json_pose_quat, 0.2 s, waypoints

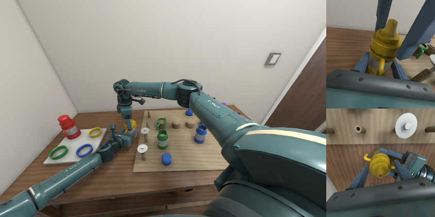R 592 -161 930, 0 2 -100, -94 35 0, 73. L 593 -157 865, 63 -72 -30, -75 -66 -1, 57. Base. Head -35 34. Camera 102 -50 1334, 68 -47 -56, -57 -82 0
{"right": {"position": [0.592, -0.161, 0.930], "rotation": [0.005, -0.569, 0.822, 0.006], "gripper": 0.073}, "left": {"position": [0.593, -0.157, 0.865], "rotation": [0.240, 0.733, -0.339, 0.539], "gripper": 0.057}, "base": [0.000, 0.000, 0.000], "head": [-0.607, 0.592]}

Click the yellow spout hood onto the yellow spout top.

{"right": {"position": [0.580, -0.181, 0.960], "rotation": [0.003, -0.572, 0.820, 0.009]}, "left": {"position": [0.592, -0.157, 0.865], "rotation": [0.238, 0.734, -0.337, 0.540], "gripper": 0.048}, "head": [-0.591, 0.596]}
